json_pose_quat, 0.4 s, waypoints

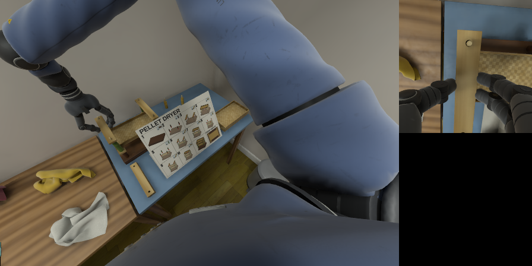R 676 281 985, 0 -2 -100, 38 -92 2, 30, tips 0 -26 176, 15 27 178, -15 27 177. Base. Camera 127 -25 1482, 57 -20 -80, -33 -94 0
{"arm": {"position": [0.676, 0.281, 0.985], "rotation": [0.011, 0.981, 0.196, 0.000], "gripper": 0.030, "thumb": [0.000, -0.026, 0.176], "index": [0.015, 0.027, 0.178], "middle": [-0.015, 0.027, 0.177]}, "base": [0.000, 0.000, 0.000]}

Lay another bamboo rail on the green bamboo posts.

{"arm": {"position": [0.676, 0.281, 0.984], "rotation": [0.010, 0.981, 0.196, -0.001], "gripper": 0.036, "thumb": [0.000, -0.030, 0.176], "index": [0.015, 0.031, 0.178], "middle": [-0.015, 0.031, 0.177]}}
